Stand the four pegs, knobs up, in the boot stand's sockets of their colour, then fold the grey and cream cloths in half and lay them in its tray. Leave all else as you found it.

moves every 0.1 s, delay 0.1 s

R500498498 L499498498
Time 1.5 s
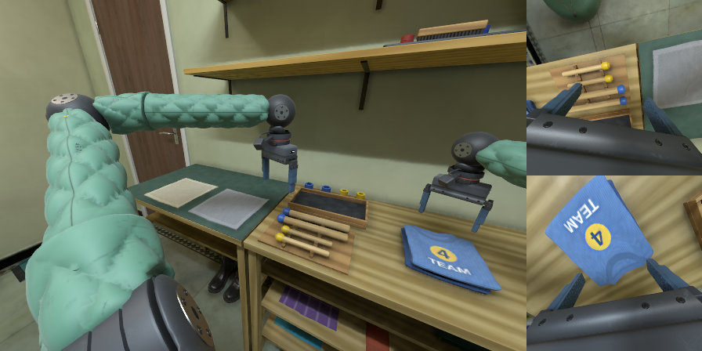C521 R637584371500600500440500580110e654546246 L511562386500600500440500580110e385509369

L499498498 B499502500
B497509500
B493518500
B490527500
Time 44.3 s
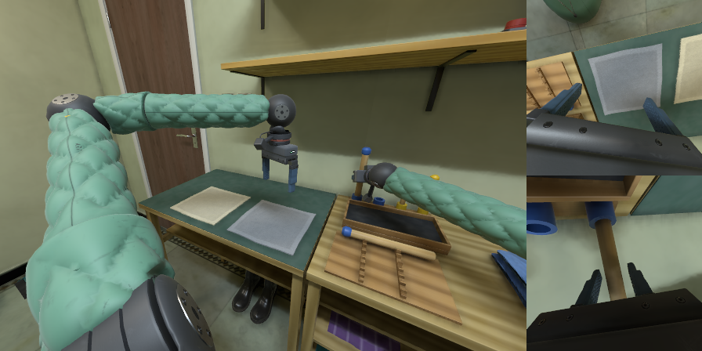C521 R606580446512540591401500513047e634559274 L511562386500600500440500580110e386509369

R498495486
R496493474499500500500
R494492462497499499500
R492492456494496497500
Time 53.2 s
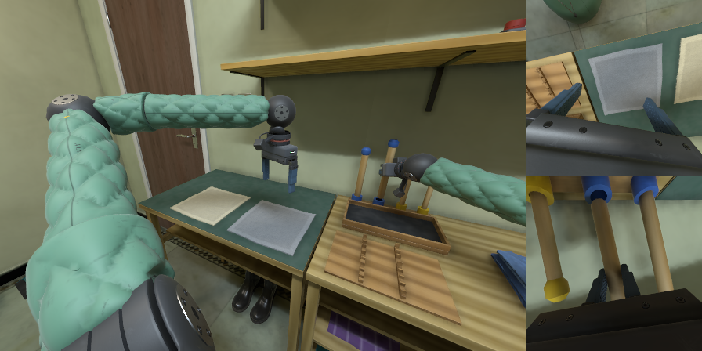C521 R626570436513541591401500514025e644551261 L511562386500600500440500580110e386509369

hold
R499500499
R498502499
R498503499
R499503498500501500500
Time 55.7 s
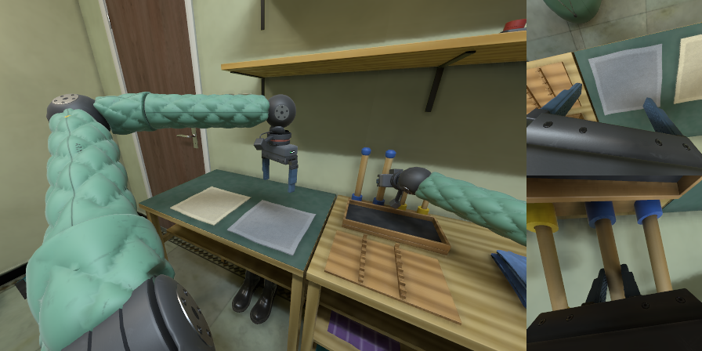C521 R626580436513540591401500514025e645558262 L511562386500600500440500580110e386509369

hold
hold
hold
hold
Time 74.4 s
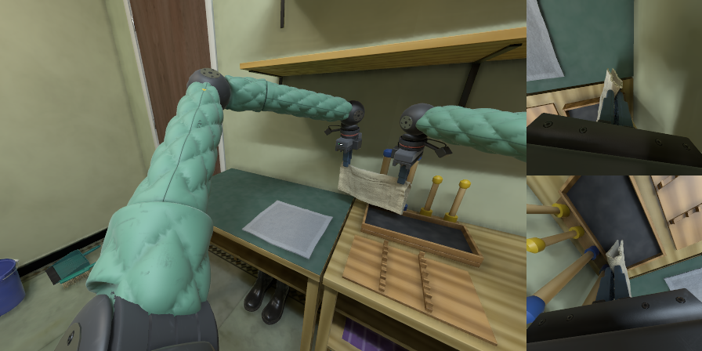C521 R622567401516597518425524438004e633521265 L589565440515597518575476562004e461491390

R558496486509486490500e525510473 L541497468509486490500e533495497
R558496486509487490500e524511473 L542499467509487490500e533507503
R555497487508487490500e522513475 L541501469508488490500e535511505
R544504489506490493500e518517481 L534508475506490492500e535510504
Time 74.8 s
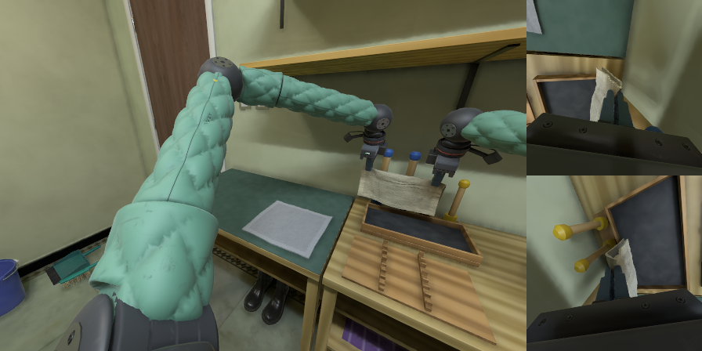C521 R647566396524591534443541429004e645522250 L607564427523591534557459571004e471487387

R532513490505493495500e514519487 L525515480504493494500e530518508
R519518492 L515519487e524520509
R510516494 L508518493e519516507
R502509497 L503509497e515509504
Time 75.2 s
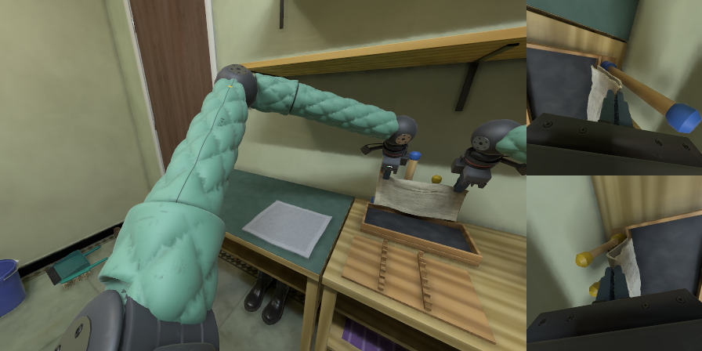C521 R661570392526587542454550427004e652527242 L618570419526587542546450573004e479491389

hold
L499498498
hold
L500499499501499500500
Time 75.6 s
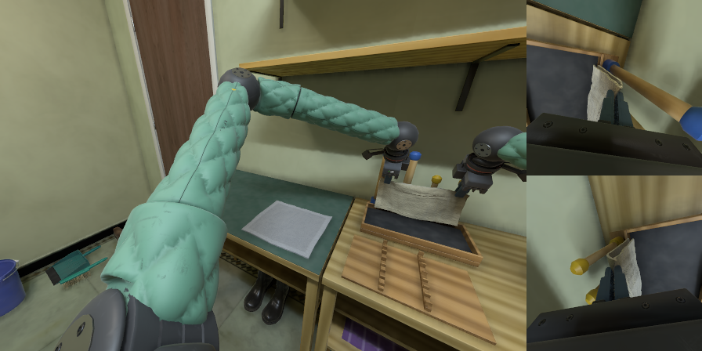C521 R662573391527587542454550427004e653528241 L619573419527587542546450573004e481492390

L500499499
R500499499
hold
R500498499
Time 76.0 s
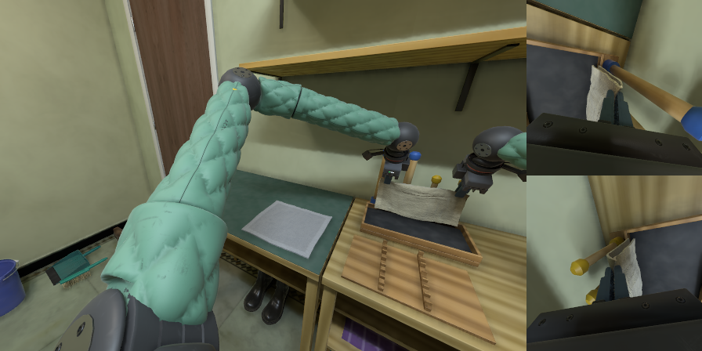C521 R662574392526587542454550427004e652528241 L619574419526587543546450573004e481492389

hold
hold
hold
hold
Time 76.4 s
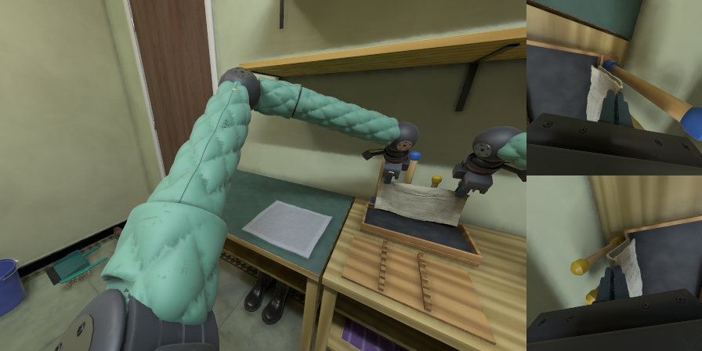C521 R662574392526587542454550427004e653528241 L619574419526587543546450573004e481492389

hold
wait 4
R499508497 L499507497
R497517494 L497516495
R492521487499500500500 L492521488499500500500
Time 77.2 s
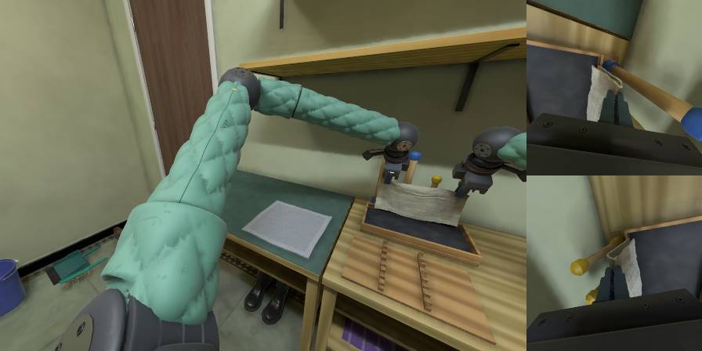C521 R662575392526587542454550427004e653529241 L619575419526587543546450573004e481492390

R488518479 L488519480498500500500
R484516473499499501500 L484516473498500500500
R484516472498499501500e508508488 L484515472498499501500
R485518474e507509490 L485517474498499501500
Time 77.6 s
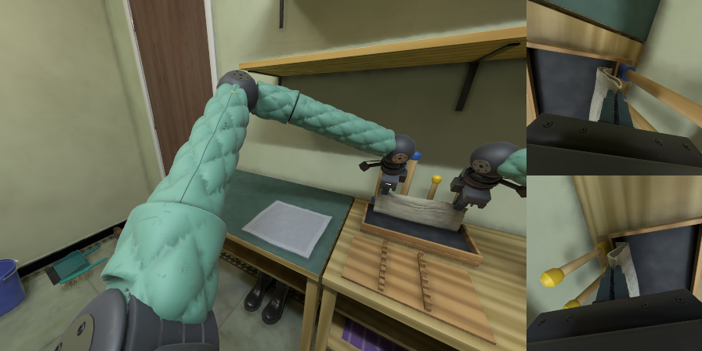C521 R658583384526587541454549426004e657532235 L614583412526587541546451574004e479493390

R486519478498500501500e506511492 L486518477498499501500
R487520479498500502500e506512493 L487520479498500501500
R487519479498499501500e505511494 L488519480498500501500
R488520479498499501500e505512494 L488520479498500501500
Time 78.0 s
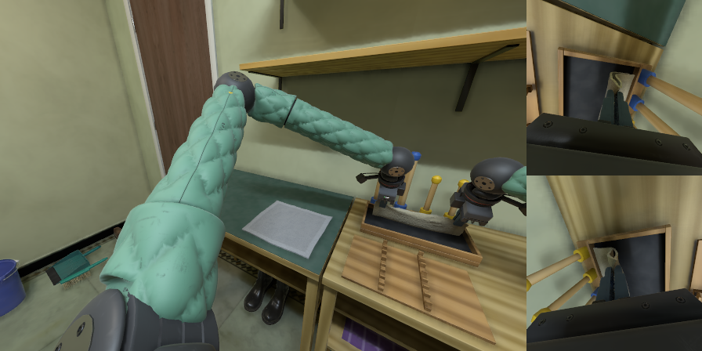C521 R652592375525589539453546425004e660533229 L609591403525589539547454576004e477494392

R489520480498500501500e505514494 L488519480498499501500
R490517483498500501500e504512496 L489517483498499501500
R492513486498500501516e503510497 L491513486499500501516
R495507491e501507501 L495507492
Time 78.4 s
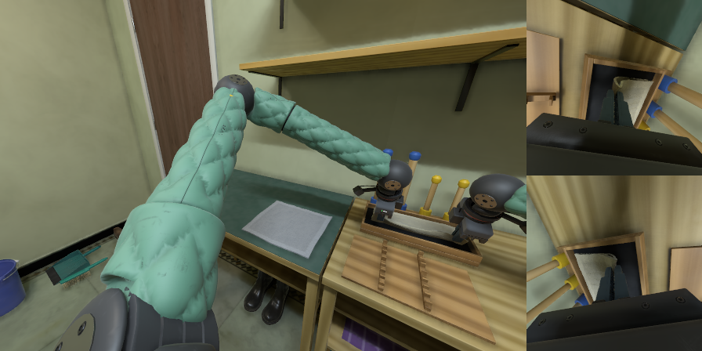C521 R647600368523590537453544423004e662536225 L604600395523590536547457577004e477496393

hold
hold
R499496499 L499496498
R497487496 L498487495
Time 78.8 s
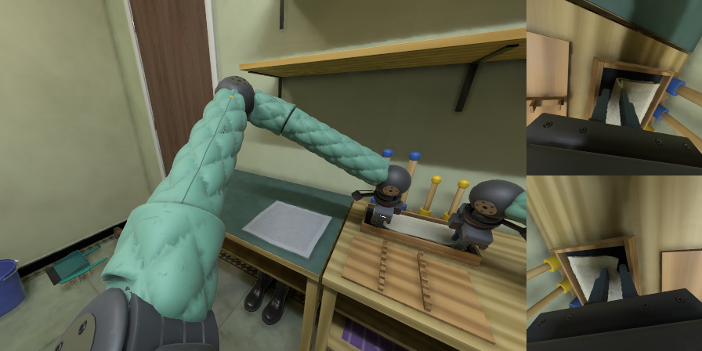C521 R646602366523591536452542423020e663537224 L603602393523590536547457577020e477497393

R495475492 L496474492e497497498
R493460489 L493459489e491492496
R489453490500500500526 L488454490499500501526
R474464497498500502500 L473463498497500502500
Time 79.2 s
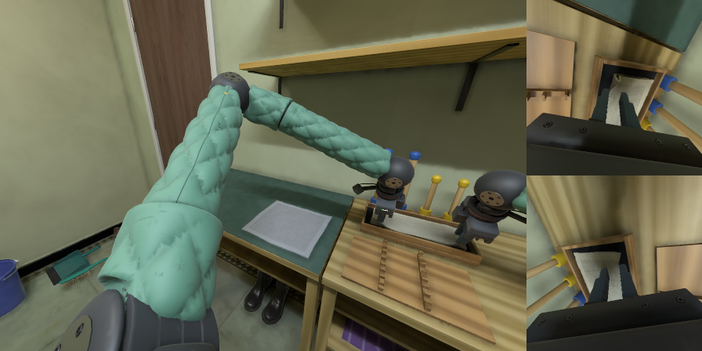C521 R644593363523591536452542423020e662532221 L601593391523590536547457577020e473494391

R458479507495500503500e487489526 L456480509495500503500
R446497514493500504500e482495540 L445496517494501504500
R444503517493501504500e481499542 L444504518493501505500
R445507515493501505500e480503543 L445507516493500505500
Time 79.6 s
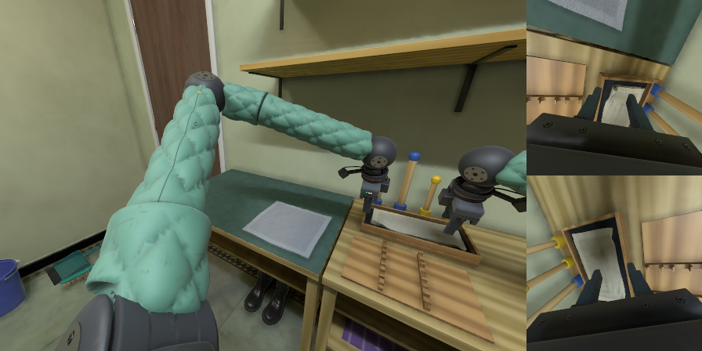C521 R630584366520593531451536421046e658525229 L586584394520593531549464579046e454495393

R444506515494501505500 L445505515494500505500
R444506514494501504500 L445505515494501505500
R444506515494500504500 L445505516494501505500e452539503
R444506516493500504500 L444507517493500505500
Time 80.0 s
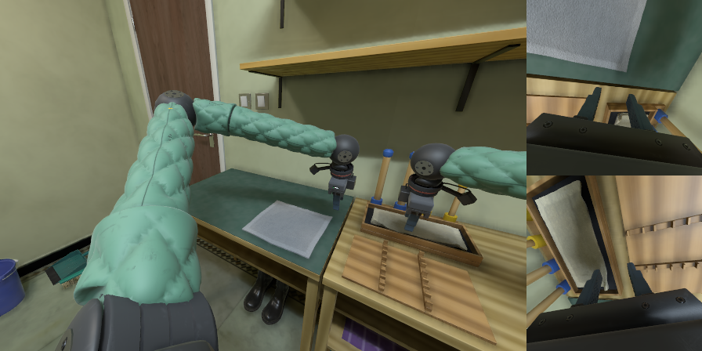C521 R607587372514597521448526419046e650525245 L564587400514597521552474581046e432507394

R444507516493501505500e470507544 L444507517493500505500
R445507515494501505500 L445506517494500505500
R444506515494500505500 L444506516494500505500
R444507514494500504500 L445507516494500504500
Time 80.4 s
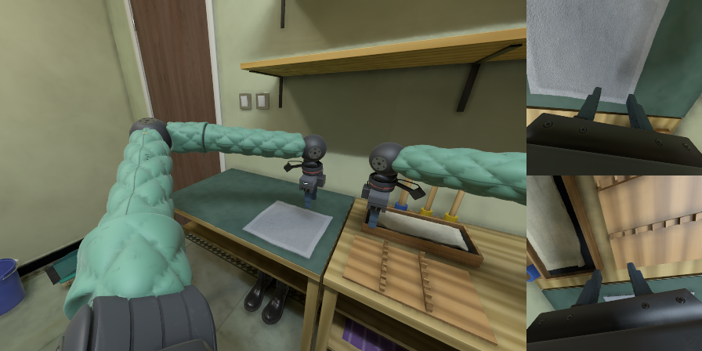C521 R585591379508599512446514417046e639527261 L541590407508599511554486583046e411527392

R445509515494501504500e463514542 L445509517494501504500
R447515514495501503500e463517540 L447514516495501504500
R453521513496500503500e466519535 L452520513496500504500
R461526509497500503500 L460526510497499503500
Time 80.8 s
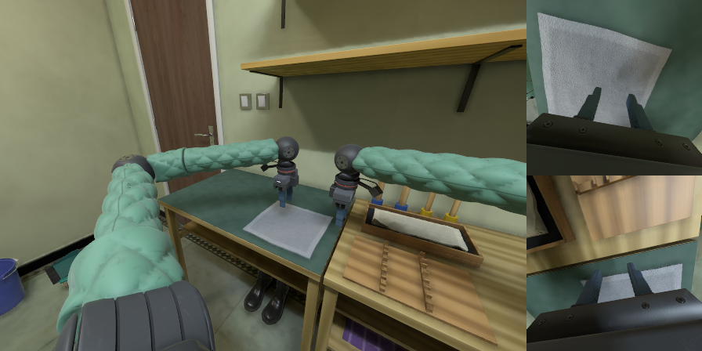C521 R562595386503600503445504417046e627531276 L519595414504600503556496583046e395556388

R468528507 L467528508e486550486
R477525505 L477525506500500502500e488533488
R485519503 L484519503
R493510500 L492510501
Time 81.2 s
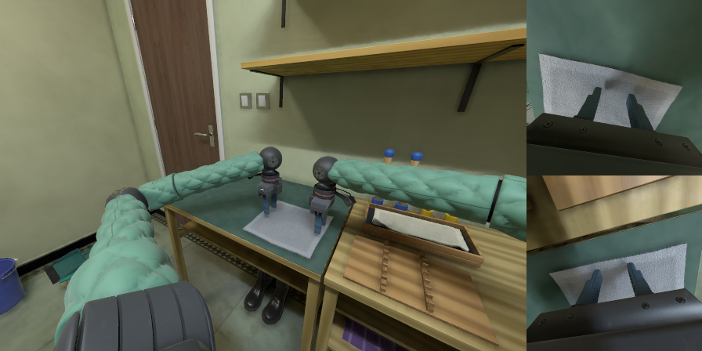C521 R549607389501600500445500417046e619538284 L506606418501600499555500583046e388579382

R497502499
hold
R500498499
hold
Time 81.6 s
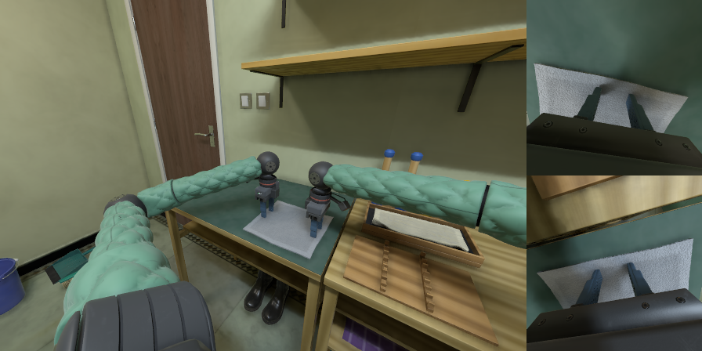C521 R547610390500600500445500417046e617540285 L504609419500600500555500583046e387582381

hold
hold
R501498498 L501498498
hold
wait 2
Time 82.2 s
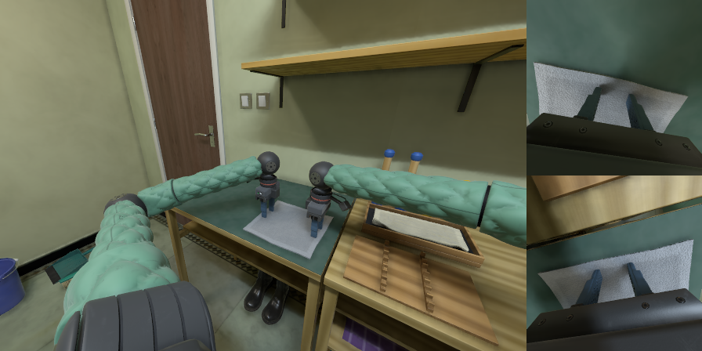C521 R547610389500600500445500417046e618540285 L504609419500600500555500583046e387582381

R499499499 L499499499
R499502500 L499502500
R498504501500499500500 L498505500
R499504501 L498505500
R499502500 L499502499
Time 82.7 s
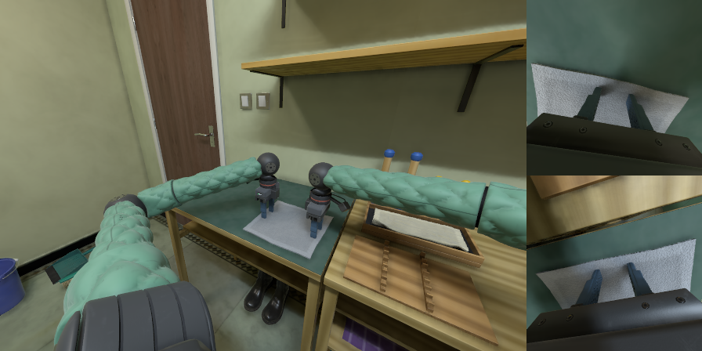C521 R547611390500600500445500416046e617540285 L504611419500600500555500583046e387583381

L499502499
R500502500500500500490 L500502499500500500490
R499502500500500500490 L500501499500500500490
R499501500500500500490 L499501499500500500490
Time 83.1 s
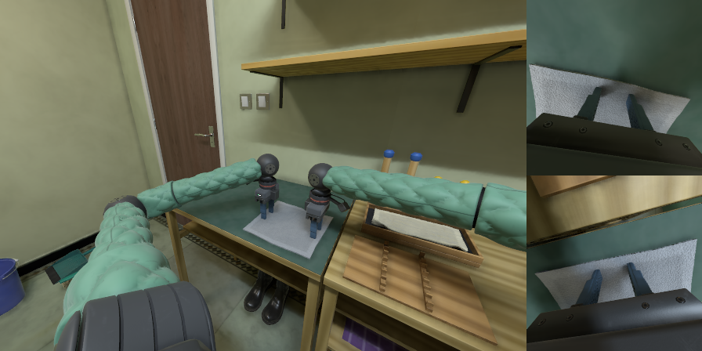C521 R547611391500600500445500416046e617541286 L504611420500600500555500583046e387583381

R499501499500500500495 L499501499500500500494
R499502499500500500490 L499501499500500500490
hold
R499501498501500500490 L500501499501500500490
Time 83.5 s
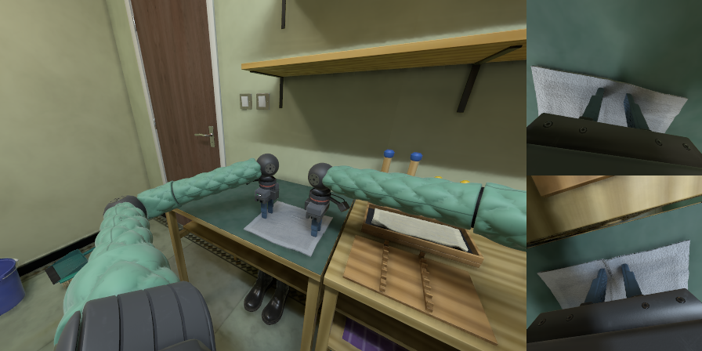C521 R547611391501600499445500416027e616541286 L504611420501600500555500583029e387584381

R499501498501500500490
R499501499500500500493 L500500499500500500490
L499500499500501500490
R499501499500501500491 L499501499500501500497
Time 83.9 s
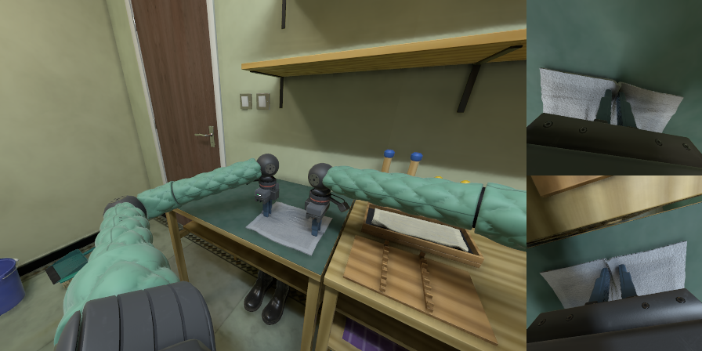C521 R547611391501600500445500417018e617541286 L504611420501600500555499583010e387584381

R499501498500501500495
hold
R499501498
L500500499
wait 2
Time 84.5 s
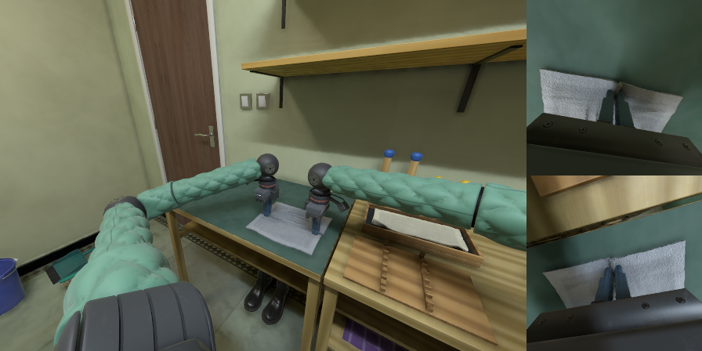C521 R547611391501600500444500417006e617541286 L504611420501600500556500583005e387584380

R499490498 L500489498
R499477498500500501500 L500476498
R499461498e496487500 L500460498
R500451497e494478499 L500450498500499501500
